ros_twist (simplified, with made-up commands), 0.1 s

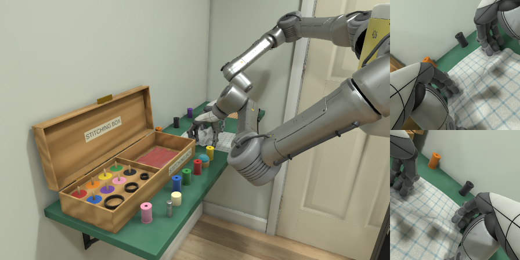R 591 -318 16, 1 3 -100, 100 0 1, 66, tips 12 9 134, 25 93 135, 6 91 135, -12 92 132. L 580 -176 16, 0 -3 -100, -98 18 -1, 64, tips 12 -11 134, 25 -90 136, 6 -92 135, -12 -91 132. Base. Camera 296 808 498, 29 -87 -39, -95 -32 3

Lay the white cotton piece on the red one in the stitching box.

right_twist: {linear: {x: 0.013, y: 0.009, z: -0.009}, angular: {x: 0.00, y: 0.00, z: 0.00}}
right_gripper: {position: 0.080}
right_thumb: {thumb_x: -0.002, thumb_y: -0.041, thumb_z: -0.010}
right_index: {index_x: 0.007, index_y: 0.039, index_z: 0.000}
right_middle: {middle_x: 0.000, middle_y: 0.040, middle_z: -0.009}
right_ring: {ring_x: 0.000, ring_y: 0.035, ring_z: 0.000}
left_twist: {linear: {x: 0.009, y: -0.003, z: 0.002}, angular: {x: 0.00, y: 0.00, z: 0.00}}
left_gripper: {position: 0.075}
left_thumb: {thumb_x: -0.002, thumb_y: 0.038, thumb_z: 0.003}
left_index: {index_x: 0.000, index_y: -0.030, index_z: 0.000}
left_middle: {middle_x: -0.002, middle_y: -0.039, middle_z: 0.001}
left_ring: {ring_x: 0.000, ring_y: -0.030, ring_z: 0.000}
cmd_vel: {linear: {x: 0.000, y: 0.000}, angular: {z: 0.00}}
